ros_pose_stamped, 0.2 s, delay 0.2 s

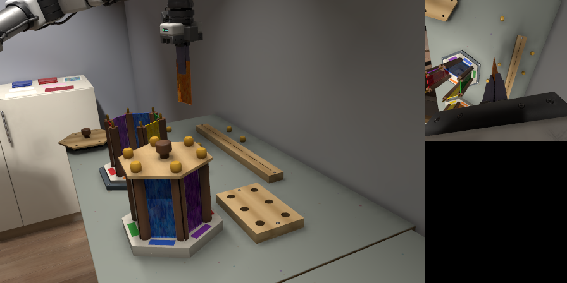R 753 174 227, -3 4 -100, 85 52 0, 1. Base. Camera 551 -798 388, 25 90 -35, 96 -29 -5
pose: {position: {x: 0.7534, y: 0.1741, z: 0.2274}, orientation: {x: -0.488, y: -0.872, z: -0.010, w: 0.022}}
gripper: {position: 0.0006}
base: {forward: 0.0000, left: 0.0000, turn_left: 0.000}

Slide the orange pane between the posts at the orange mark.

pose: {position: {x: 0.6879, y: 0.1032, z: 0.2576}, orientation: {x: -0.378, y: -0.925, z: -0.010, w: 0.039}}
gripper: {position: 0.0000}
base: {forward: -0.0001, left: -0.0001, turn_left: 0.000}
